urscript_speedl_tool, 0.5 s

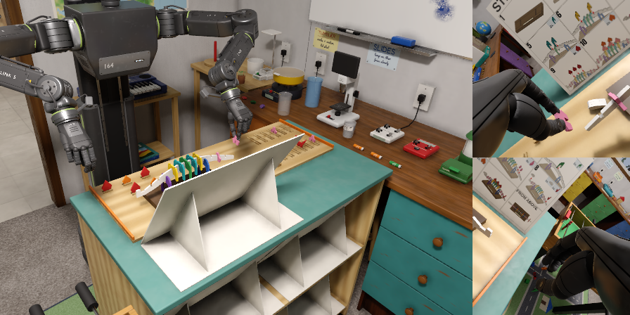R -367 543 849, 0 100 0, 64 0 -76, 19, tips 13 24 105, 20 55 105, 5 55 105, -9 34 55, -19 34 49. L 25 574 1100, 0 100 0, -65 0 76, 3, tips 13 -27 105, 13 -46 106, 5 -37 55, -8 -35 50, -18 -34 46. Base. Camera 721, 2 51 86, 100 -4 0

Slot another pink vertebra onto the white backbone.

speedl(in_tool([-0.001, 0.000, 0.000, 0.00, 0.00, 0.00]), a=5) # right
rq_move(194) # right
set_thumb([0.000, 0.000, 0.000]) # right
set_index([0.000, 0.000, 0.000]) # right
set_middle([0.000, 0.000, 0.000]) # right
set_ring([0.000, 0.000, 0.000]) # right
set_little([0.000, 0.000, 0.000]) # right
speedl(in_tool([0.145, 0.014, 0.015, 0.00, 0.00, 0.00]), a=5) # left
rq_move(254) # left
set_thumb([0.000, 0.000, 0.000]) # left
set_index([0.000, 0.000, 0.000]) # left
set_middle([0.000, 0.000, 0.000]) # left
set_ring([0.000, 0.000, 0.000]) # left
set_little([0.000, 0.000, 0.000]) # left
set_base([0.000, 0.000, 0.000])
